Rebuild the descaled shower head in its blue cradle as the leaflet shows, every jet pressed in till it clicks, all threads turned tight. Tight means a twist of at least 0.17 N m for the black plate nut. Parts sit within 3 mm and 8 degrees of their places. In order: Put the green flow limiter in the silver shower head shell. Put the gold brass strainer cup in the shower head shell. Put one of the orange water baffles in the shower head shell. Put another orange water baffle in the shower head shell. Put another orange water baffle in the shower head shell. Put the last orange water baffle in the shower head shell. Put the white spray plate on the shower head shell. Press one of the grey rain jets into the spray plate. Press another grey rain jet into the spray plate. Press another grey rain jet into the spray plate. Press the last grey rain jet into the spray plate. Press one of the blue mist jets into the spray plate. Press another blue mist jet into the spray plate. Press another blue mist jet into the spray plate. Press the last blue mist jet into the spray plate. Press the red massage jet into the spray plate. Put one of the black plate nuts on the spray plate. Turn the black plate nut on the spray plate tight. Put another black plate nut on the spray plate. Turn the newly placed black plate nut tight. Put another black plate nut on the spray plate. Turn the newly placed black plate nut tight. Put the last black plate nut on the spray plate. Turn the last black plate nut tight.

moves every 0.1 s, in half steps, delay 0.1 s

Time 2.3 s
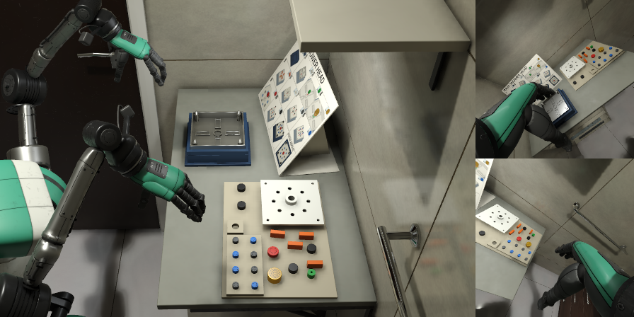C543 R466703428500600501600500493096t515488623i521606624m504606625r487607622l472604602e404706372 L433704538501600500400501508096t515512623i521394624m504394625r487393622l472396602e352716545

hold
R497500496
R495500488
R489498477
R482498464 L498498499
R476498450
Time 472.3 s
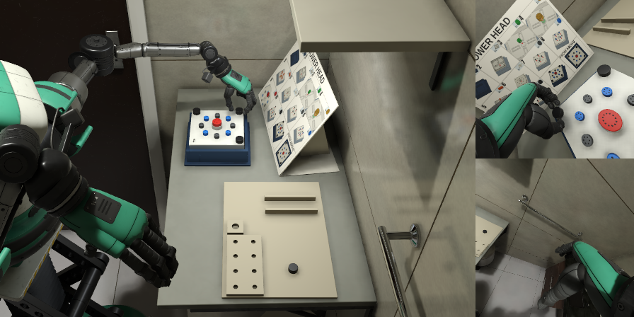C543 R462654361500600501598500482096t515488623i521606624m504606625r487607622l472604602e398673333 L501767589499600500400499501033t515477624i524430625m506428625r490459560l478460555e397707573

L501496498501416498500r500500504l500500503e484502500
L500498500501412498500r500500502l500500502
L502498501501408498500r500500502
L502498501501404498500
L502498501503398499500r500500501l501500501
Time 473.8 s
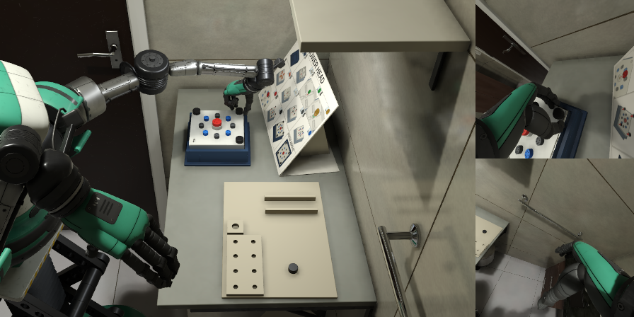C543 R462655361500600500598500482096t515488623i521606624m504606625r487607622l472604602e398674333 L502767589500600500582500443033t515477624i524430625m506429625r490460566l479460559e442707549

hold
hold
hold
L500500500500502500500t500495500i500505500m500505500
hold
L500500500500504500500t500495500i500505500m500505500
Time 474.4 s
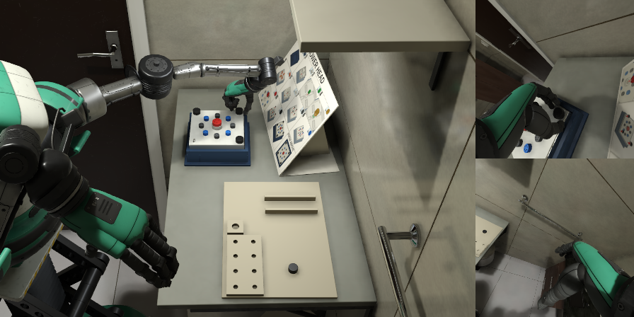C543 R462654361500600501598500482096t515488623i521606624m504606625r487607622l472604602e398674333 L502767589500600500583500445028t515475624i524432626m506432625r490460566l479460559e443708547

Lt500495500i500506500m500505500
L499498502500502500500t500496500i500505500m500505500
L499498502500502500500t500498500i500501500m500503500
L500500500500504500500t501495499i499503499m500502499
L500500500500506500500t501489496i499505498m500504497r500500497l500500498
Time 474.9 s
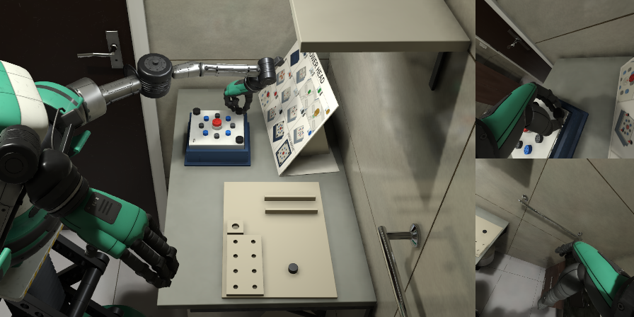C543 R462654361500600501598500482096t515488623i521606624m504606625r487607622l472604602e398674333 L501767589500600500582500443020t515471625i524437626m506437626r490460566l479460559e442708549

L500500500500524500500t501489497
L500500500500546500500t501491497m500504498r500500497l501500497
L499498502500572500500r500500497e432480561
L499498502498592499500l501499498
L500500500498602499500t501490498r500500497l500500498
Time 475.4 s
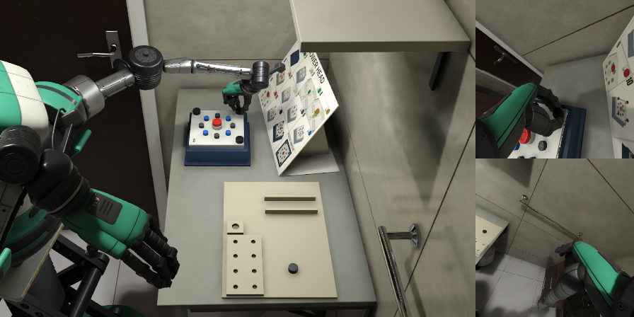C543 R462654361500600501598500482096t515488623i521606624m504606625r487607622l472604602e398673333 L502767589500600500552500414018t515470624i524437625m506437625r490460562l479460556e428704561

L500500500500604500500t501489497i499506498l500500498
L500500500499604502500t500487496m500505498r500499497l500500498
L501500498497604501500t500486496l500499498
L501500498498604499500i499506498r500499498l500499498
L500500500498602499500r500499498e424510517
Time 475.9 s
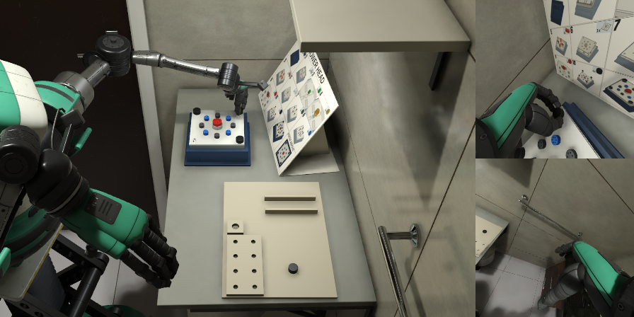C543 R462654361500600501598500482096t515488623i521606624m504606625r487607622l472604602e398673333 L501767589500600500460500409018t515470624i524437625m506437625r490459558l478459552e404706572

L500500500497600501500l500499499
L500500500497596501500
Re500498500 L501500498498590499500t501488496i498507498m500506498r500499499e476508503
L500500500498586499500
L498500499498584499500
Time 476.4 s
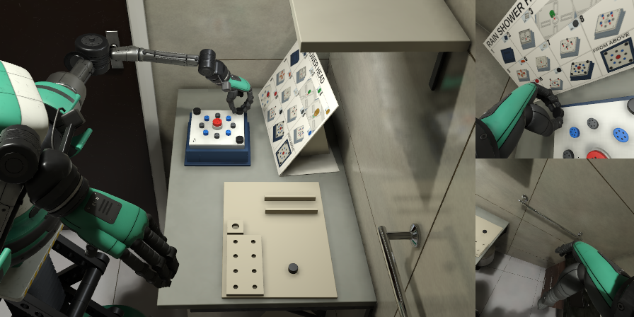C543 R462654361500600500598500482096t515488623i521606624m504606625r487607622l472604602e398673333 L502767589500600500404500473018t515469624i524437625m506437625r490458556l478458551e395708573

L498502499499584502500
L498500499499584502500
L498500499499590502500
L498500499498596499500
L500500500498586499500
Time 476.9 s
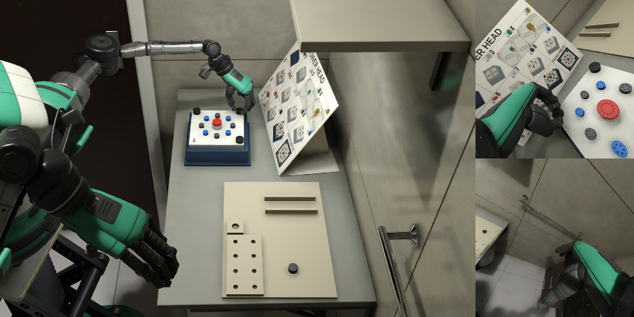C543 R462654361500600500598500482096t515488623i521606624m504606625r487607622l472604602e398674333 L501767589499600500413499549018t515469624i523437625m506437625r490457556l478458551e410706570

L500498500498568499500
L499498497500542500500
L499498497500518500500
hold
hold
